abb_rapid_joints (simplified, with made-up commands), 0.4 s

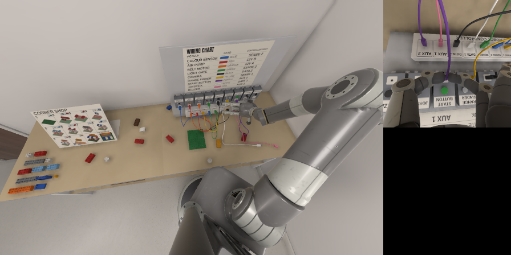R joints 6 46 16 116 -46 -37 -65, 665 229 178, 51 61 -61, -73 68 7, 3, tips 0 -16 157, 30 122 160, 0 11 158, -30 122 160. Torso joints 853. Base. Head 33 62. Camera -6 192 923, 39 26 -88, 54 -84 0
MoveAbsJ [6.4,46.2,15.9,116.0,-45.9,-36.8,-64.5], v10, fine, tool0;
g_MoveTo 3.3;
Set_thumb [0.0,-15.9,156.8];
Set_index [30.3,121.7,159.8];
Set_middle [0.0,10.7,158.1];
Set_ring [-30.3,121.5,159.9];
Set_torso [852.8];
Set_base [0.0,0.0,0.0];
Set_head [33.0,61.9];

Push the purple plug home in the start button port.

MoveAbsJ [6.1,46.5,16.0,115.2,-46.3,-36.2,-64.2], v20, fine, tool0;
g_MoveTo 6.6;
Set_thumb [0.0,-16.2,158.0];
Set_index [30.3,125.9,155.5];
Set_middle [0.0,13.7,160.4];
Set_ring [-30.3,124.9,156.7];
Set_base [0.1,0.0,0.0];
